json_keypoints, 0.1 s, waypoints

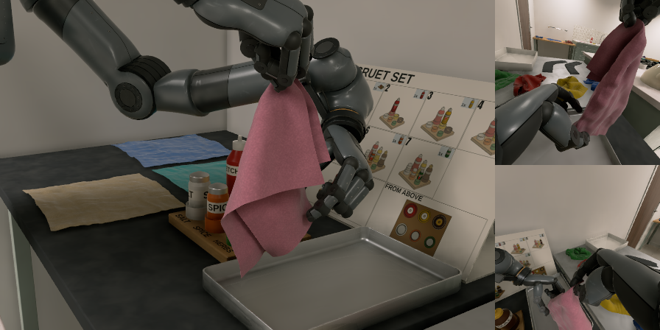R 593 -10 305, 2 54 -84, 100 -4 0, 0, tips 13 45 121, 24 52 122, 6 45 63, -14 43 56. L 609 68 127, -47 -57 -68, -77 64 0, 23, tips 17 -19 123, 26 -73 125, 6 -44 75, -13 -40 67. Base. Camera 750 -622 390, -29 91 -28, 95 31 1
{"right": {"points": [591.1, -75.6, 405.8, 583.5, -10.0, 305.0, 603.5, -10.7, 305.1], "thumb": [12.5, 44.6, 120.5], "index": [23.9, 51.6, 122.4], "middle": [5.6, 45.1, 63.4], "ring": [-13.5, 42.6, 56.2]}, "left": {"points": [664.8, 136.1, 208.8, 591.8, 82.1, 127.4, 625.4, 54.5, 127.2], "thumb": [16.9, -18.7, 123.5], "index": [25.9, -73.4, 124.6], "middle": [5.6, -43.9, 75.1], "ring": [-13.1, -40.3, 66.9]}, "base": [0.0, 0.0, 0.000]}

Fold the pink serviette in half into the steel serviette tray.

{"right": {"points": [591.2, -75.6, 405.8, 583.4, -10.0, 305.1, 603.6, -10.7, 305.1], "thumb": [19.2, 60.8, 112.8], "index": [23.0, 34.2, 113.3], "middle": [5.6, 45.1, 63.3], "ring": [-13.4, 42.3, 56.6]}, "left": {"points": [664.6, 136.1, 209.8, 593.8, 81.0, 127.9, 623.5, 56.4, 127.8], "thumb": [16.9, -22.7, 123.5], "index": [25.9, -69.4, 124.6], "middle": [5.6, -44.0, 74.4], "ring": [-13.2, -40.3, 67.0]}, "base": [0.0, 0.0, -0.001]}
